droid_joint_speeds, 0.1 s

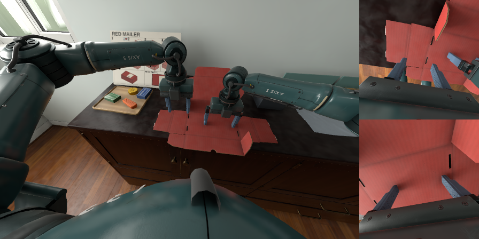R joints 88 30 -92 92 -92 87 -118, 485 -107 15, 1 0 -100, 2 -100 0, 110. L joints 100 27 -94 95 -80 86 -113, 464 70 90, 1 -7 -100, -1 -100 7, 62. Torso joints 373. Base. Head 9 46. Camera 107 13 403, 69 10 -72, 15 -99 0

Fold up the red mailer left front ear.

[0.00, 0.00, 0.00, 0.00, 0.00, 0.00, 0.00, 0.00, -0.11, 0.30, -0.08, 0.86, -0.20, -0.19, 0.55, 0.44, 0.000, 0.000, 0.000, 0.00, 0.00, 0.00]
